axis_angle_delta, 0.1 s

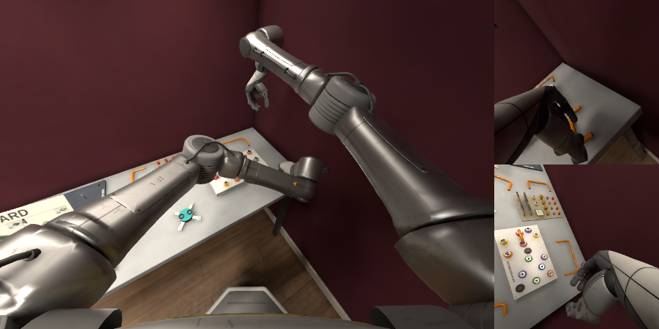R 808 -71 1103, -11 -41 -90, 48 77 -41, 29, tips 15 28 134, 26 73 135, 7 74 135, -11 44 71. L 597 -188 844, 0 0 -100, -95 -32 0, 12, tips 16 -31 122, 18 -71 123, 7 -47 80, -11 -44 71. Base. Camera 137 -2 1456, 68 0 -74, -1 -100 0

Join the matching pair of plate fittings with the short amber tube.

right position: 0.0 0.0 0.0; gripper: 2.9; thumb: 0.0 0.0 0.0; middle: 0.0 0.0 0.0; ring: 0.0 0.0 0.0
left position: -0.1 -0.1 -0.3; thumb: 0.0 0.0 0.0; index: 0.0 0.0 0.0; middle: 0.0 0.0 0.0; ring: 0.0 0.0 0.0
base: 0.0 0.0 0.0
